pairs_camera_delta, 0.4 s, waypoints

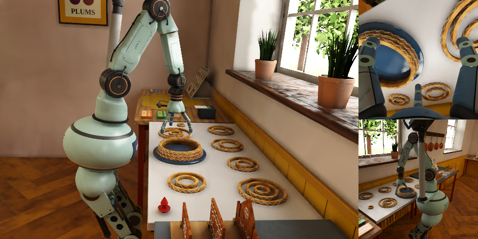R -23 47 1526, -5 96 26, 71 -15 69, 142, tips 0 -86 144, 74 43 145, -74 43 145. Base. Camera 1359, 5 -96 -28

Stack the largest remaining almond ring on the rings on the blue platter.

position x=-33 y=-22 z=+135 rotation rx=-0.9 ry=+26.4 rz=+7.3 thumb thumb_x=+0 thumb_y=+1 thumb_z=+0 index index_x=+0 index_y=+0 index_z=+0 middle middle_x=+0 middle_y=+0 middle_z=+0 | base forward=+0 left=+0 turn_left=+0.0
